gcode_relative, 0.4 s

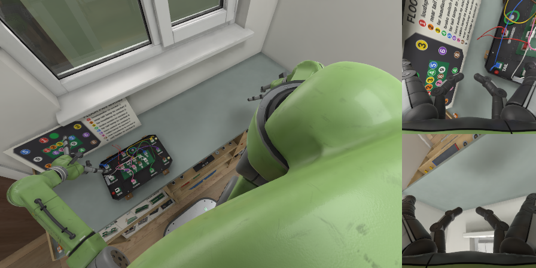R 323 -621 209, 44 -24 -87, 48 88 0, 126, tips 18 -98 131, 18 104 128, -18 21 146, -18 -22 147. L 579 198 135, 59 -35 -73, -81 -24 -54, 126, tips 18 101 129, 18 -104 128, -18 -18 147, -18 18 146. Base. Camera 85 -41 783, 39 -29 -87, -60 -80 0

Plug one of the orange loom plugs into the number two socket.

T2 G91 G1 X31.5 Y68.0 Z-4.5 A-14.6 B3.2 C17.3 S126.1
T2 M100 (thumb) 0.0 -1.8 1.0
